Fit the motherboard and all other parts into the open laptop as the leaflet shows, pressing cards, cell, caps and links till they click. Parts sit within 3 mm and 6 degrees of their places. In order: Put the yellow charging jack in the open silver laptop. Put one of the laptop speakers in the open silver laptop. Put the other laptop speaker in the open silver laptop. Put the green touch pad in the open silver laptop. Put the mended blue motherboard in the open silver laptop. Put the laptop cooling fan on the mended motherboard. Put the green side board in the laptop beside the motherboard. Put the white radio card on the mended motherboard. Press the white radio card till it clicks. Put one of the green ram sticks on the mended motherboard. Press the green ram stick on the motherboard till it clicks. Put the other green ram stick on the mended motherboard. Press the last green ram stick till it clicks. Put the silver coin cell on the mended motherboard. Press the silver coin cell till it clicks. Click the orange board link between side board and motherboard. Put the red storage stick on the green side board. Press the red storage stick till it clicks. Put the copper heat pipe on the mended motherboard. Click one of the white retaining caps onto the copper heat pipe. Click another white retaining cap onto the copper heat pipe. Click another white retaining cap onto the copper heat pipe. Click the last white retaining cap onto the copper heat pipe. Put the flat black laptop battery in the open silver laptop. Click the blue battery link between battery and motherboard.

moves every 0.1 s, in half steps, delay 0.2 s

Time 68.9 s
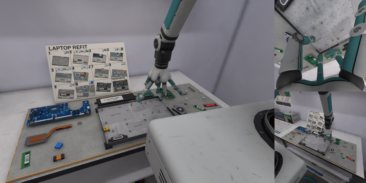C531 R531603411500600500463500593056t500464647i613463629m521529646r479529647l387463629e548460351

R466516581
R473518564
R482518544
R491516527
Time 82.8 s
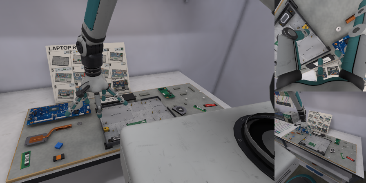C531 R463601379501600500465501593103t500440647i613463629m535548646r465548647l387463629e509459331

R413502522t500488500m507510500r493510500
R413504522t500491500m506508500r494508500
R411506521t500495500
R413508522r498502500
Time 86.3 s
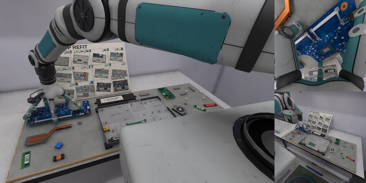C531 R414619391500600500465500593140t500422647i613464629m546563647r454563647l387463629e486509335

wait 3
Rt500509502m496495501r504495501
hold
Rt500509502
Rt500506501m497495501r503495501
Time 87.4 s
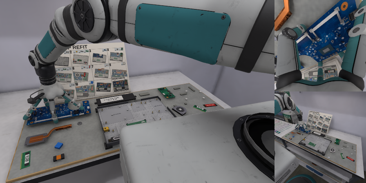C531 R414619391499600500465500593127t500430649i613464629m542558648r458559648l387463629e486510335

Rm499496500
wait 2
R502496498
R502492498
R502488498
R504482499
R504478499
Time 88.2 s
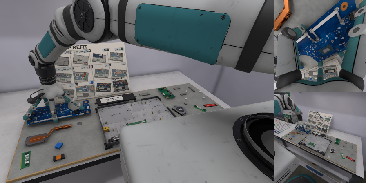C531 R414619391500600500465500593126t500430649i613464629m542558648r458558648l387463629e486509335

R502474498
R502470498
R502468498
R504472499
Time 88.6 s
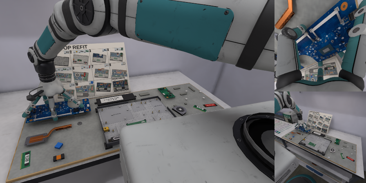C531 R414615391499600500465500593126t500430649i613464629m542558648r458558648l387463629e486506335

R504478499
R502482500
R502490498
hold
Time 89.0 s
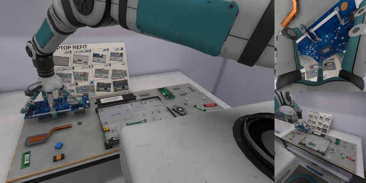C531 R414610391499600500465500593126t500430649i613464629m542558648r458558648l387463629e487502334

hold
R502496498
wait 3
R520484499
R541474499
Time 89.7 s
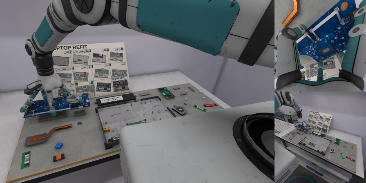C531 R414609391499600500465500593126t500430649i613464629m542558648r458558648l387463629e487501334

R571470502502500500500
R597476504504500501500
R613480505504500503500
R617486504504500503500
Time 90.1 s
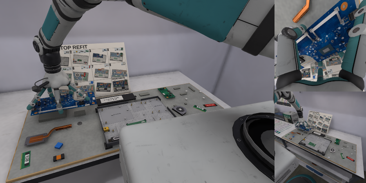C531 R424605391499600501464499593126t500430649i613464629m542558648r458558648l387463629e490491335

R617492504504500501500
R617496504504500501500
R617500504504500501500
R617502504504500501500
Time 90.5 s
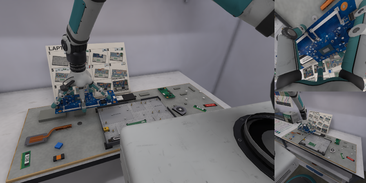C531 R448603393497600504464495593126t500430649i613464629m542558648r458558648l387463629e501473336

R617506504504500501500
R615510503
R605518504502500498500
R589522503
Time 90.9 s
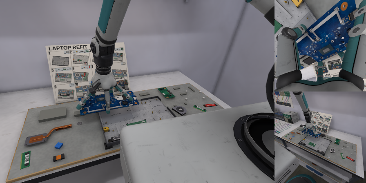C531 R473604394496600507464492593126t500430649i613464629m542558648r458558648l387463629e513463337

R565524501502500500500
R543522499
R522516500
R508510499
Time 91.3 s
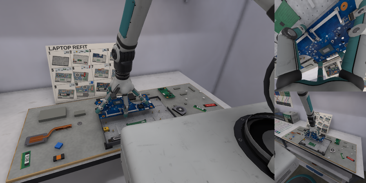C531 R490610395495600509464490593126t500430649i613464629m542558648r458558648l387463629e520461341

hold
R502500498
hold
hold
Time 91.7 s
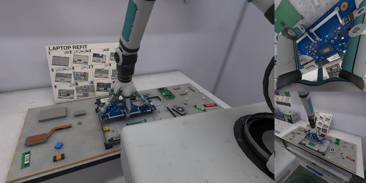C531 R491612395496600509464490593126t500430649i613464629m542558648r458558648l387463629e521463342

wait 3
R502500498
R500504498502502498500
R500508498
R500508498
R502506498
R502504498
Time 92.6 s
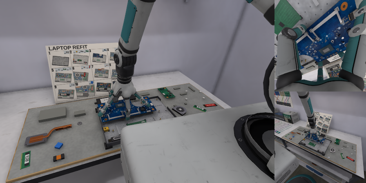C531 R491613395497599510465490593126t500430649i613464629m542558648r458558648l387463629e520464343

R502504498
R502502498
R502502498
hold
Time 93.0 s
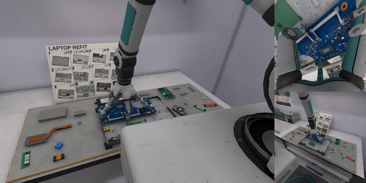C531 R491615394497599510465490593126t500430649i613464629m542558648r458558648l387463629e519465343

R502500500
hold
hold
R502498498
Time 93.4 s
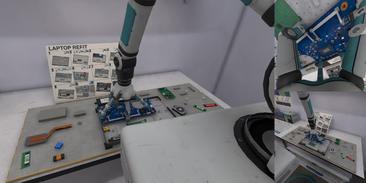C531 R491616394497599510465490593126t500430649i613464629m542558648r458558648l387463629e519465344

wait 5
R502500498
hold
hold
Rt500497500m502503500r498502500
Rm503504499r498503500
Rm503505499
Rt500498500m503503499r498503499
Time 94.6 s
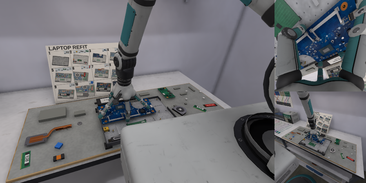C531 R491616395497600509465490593128t500429649i613464629m542559648r457559648l387463629e519465344

Rt500498500m501501500r499502500
Rr499501500
Rt500498500m500500501
hold
Rt500498500
Rt500498500
Rt500497500
hold
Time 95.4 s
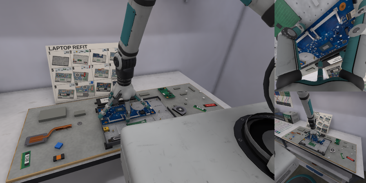C531 R491616394497600509465490593136t500426649i613464629m545562648r455562647l387463629e519465344

Rt500497500
R502496498
R502490498t500499500
R502482500
R502476500t500500499
R502474498t500499498m500500499r499500499
R502474498
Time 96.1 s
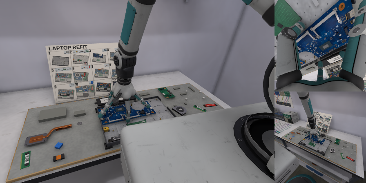C531 R491614394497599510465490593137t500424649i613464629m545562648r455562647l387463629e520464343

R502478498t500498499r499501499
R502484500
R502492498m501501500
hold
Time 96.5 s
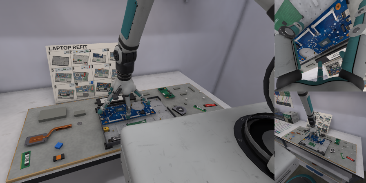C531 R491609394497599510465490593138t500423647i613464629m545562647r454562647l387463629e521461341

hold
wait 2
R518486501500486500500t500504500m498498500r502497500
R536476504498470500500t500508500m496495500r504494500
R558474508498452500500t500510500m494492500r506492500
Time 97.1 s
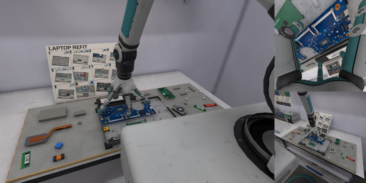C531 R491608394497599510465490593140t500422647i613464629m546563647r454563646l387463629e521460340

R572480508496438499500t500509500m494491500r507491500
R581484512496430497500t500506500m494491500r507490500
R585490510498426498500t500505500m493491500r507490500
R587494511498424498500t500504500m493491500r507490500
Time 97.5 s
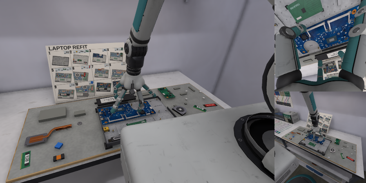C531 R502604396494600507437491577121t500432647i613464629m541556647r460555646l387463629e529456341

R595496512499420496500t500506500m493491500r507490500
R601498513499416494500t500507500m493490500r507491500
R607500514501414494500t500508500m494491500r503496500
R611504513501414494500t500508500m497496500r503496500
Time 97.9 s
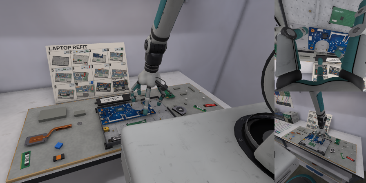C531 R520603398494600502405494531099t500438647i613464629m533546647r468544646l387463629e539455343

R613508513501416494500t500509500m498497500
R611514513501420494500t500505500
R601520513503436496500t500505500
R585524510503454496500m498498500r501498500
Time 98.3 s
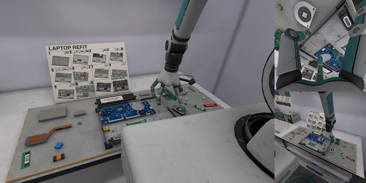C531 R543604402497600499405497470082t500448647i613464629m528539647r472538646l387463629e550456346

R562524506502476498500t500506499i498500502m497495499r503496499l502501502
R536522502500490498500t500501500i499500500m500499500r501500500l500500499
R516518499500498498500t500501500m501501500r500501500l500500499
R506510499i501500499
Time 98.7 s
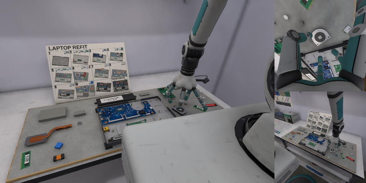C531 R562609404499600500421499438075t500453647i613464629m526536647r473536646l387463629e560460350

R502504498i504499496
Ri504499496l500500501
Rl499500500
Ri503499497
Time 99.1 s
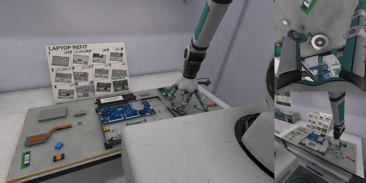C531 R564612404500600500422499437076t500454647i610464632m527537647r474537646l388464629e561462351

hold
hold
R498498500
Rl498499498
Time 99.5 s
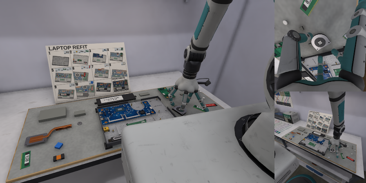C531 R564612404500600500422500437076t500454647i611464631m527537647r473537646l388464630e561462351

hold
hold
Rl500500499
hold
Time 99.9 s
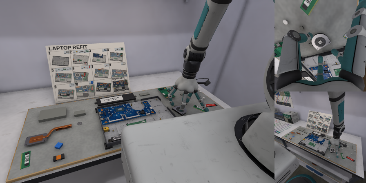C531 R564612404500600500422500437076t500454647i611464631m527537647r473537646l387463629e561462351

hold
R500510498
R500522498l500500501
R500526498
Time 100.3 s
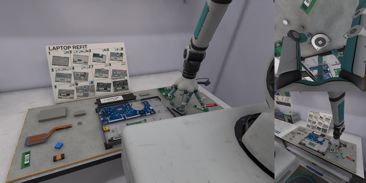C531 R564612404500600500422500437076t500454647i611464631m527537647r473537646l388464629e561462351

R500524498l500500501
R500520498
R501516496
R500510498l499500499
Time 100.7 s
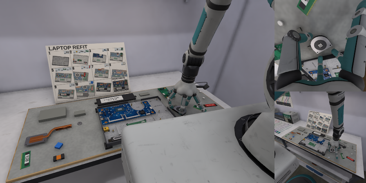C531 R564617404500600500422500437076t500454647i611464631m527537647r473537646l387464629e561466354

R500506500
R500504498
Rr498501501
Rl498499498
